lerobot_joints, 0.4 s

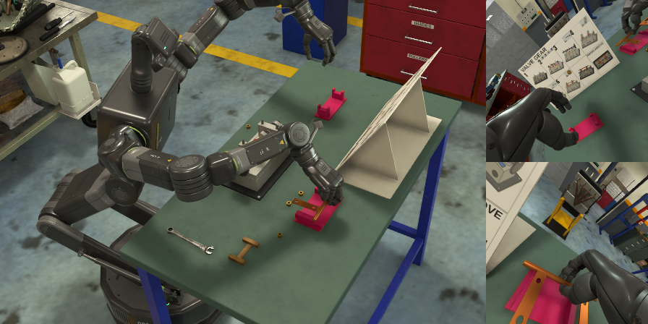R joints 123 31 -106 81 72 -76 75, 670 -188 910, 0 0 -100, 93 -37 0, 5, tips 14 35 124, 25 54 125, 6 56 125, -10 41 57, -21 41 52. L joints 141 55 -102 88 104 -75 12, 568 284 1062, 0 0 -100, -93 37 0, 46, tips 14 -16 125, 24 -76 125, 6 -77 125, -10 -40 66, -21 -39 59. Torso joints 152. Camera 797 -1372 2119, -22 71 -67, 97 23 -7
{"right_j1.pos": 122.7, "right_j2.pos": 30.7, "right_j3.pos": -106.3, "right_j4.pos": 81.2, "right_j5.pos": 72.4, "right_j6.pos": -75.8, "right_j7.pos": 74.8, "right_grip.pos": 5, "right_thumb_x.pos": 14.4, "right_thumb_y.pos": 34.9, "right_thumb_z.pos": 124.2, "right_index_x.pos": 24.8, "right_index_y.pos": 53.8, "right_index_z.pos": 125.5, "right_middle_x.pos": 6.0, "right_middle_y.pos": 55.8, "right_middle_z.pos": 124.7, "right_ring_x.pos": -9.9, "right_ring_y.pos": 41.3, "right_ring_z.pos": 56.7, "right_little_x.pos": -21.4, "right_little_y.pos": 40.6, "right_little_z.pos": 51.6, "left_j1.pos": 141.3, "left_j2.pos": 54.8, "left_j3.pos": -101.9, "left_j4.pos": 87.8, "left_j5.pos": 103.9, "left_j6.pos": -74.7, "left_j7.pos": 12.4, "left_grip.pos": 48, "left_thumb_x.pos": 14.5, "left_thumb_y.pos": -16.1, "left_thumb_z.pos": 124.8, "left_index_x.pos": 23.9, "left_index_y.pos": -76.4, "left_index_z.pos": 125.1, "left_middle_x.pos": 6.0, "left_middle_y.pos": -77.1, "left_middle_z.pos": 124.9, "left_ring_x.pos": -10.1, "left_ring_y.pos": -39.9, "left_ring_z.pos": 66.3, "left_little_x.pos": -21.0, "left_little_y.pos": -39.1, "left_little_z.pos": 59.3, "t1.pos": 151.5}

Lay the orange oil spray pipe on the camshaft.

{"right_j1.pos": 131.4, "right_j2.pos": 34.9, "right_j3.pos": -105.0, "right_j4.pos": 95.0, "right_j5.pos": 77.2, "right_j6.pos": -84.1, "right_j7.pos": 81.6, "right_grip.pos": 0, "right_thumb_x.pos": 17.7, "right_thumb_y.pos": 58.2, "right_thumb_z.pos": 114.5, "right_index_x.pos": 20.8, "right_index_y.pos": 41.8, "right_index_z.pos": 120.5, "right_middle_x.pos": 5.4, "right_middle_y.pos": 46.2, "right_middle_z.pos": 119.5, "right_ring_x.pos": -10.3, "right_ring_y.pos": 42.6, "right_ring_z.pos": 55.9, "right_little_x.pos": -21.2, "right_little_y.pos": 41.0, "right_little_z.pos": 51.2, "left_j1.pos": 141.3, "left_j2.pos": 54.8, "left_j3.pos": -101.9, "left_j4.pos": 87.7, "left_j5.pos": 103.9, "left_j6.pos": -74.7, "left_j7.pos": 12.4, "left_grip.pos": 48, "left_thumb_x.pos": 14.6, "left_thumb_y.pos": -15.8, "left_thumb_z.pos": 124.0, "left_index_x.pos": 24.0, "left_index_y.pos": -76.5, "left_index_z.pos": 125.1, "left_middle_x.pos": 5.9, "left_middle_y.pos": -77.2, "left_middle_z.pos": 124.9, "left_ring_x.pos": -10.2, "left_ring_y.pos": -40.1, "left_ring_z.pos": 65.6, "left_little_x.pos": -20.6, "left_little_y.pos": -39.1, "left_little_z.pos": 59.5, "t1.pos": 151.4}
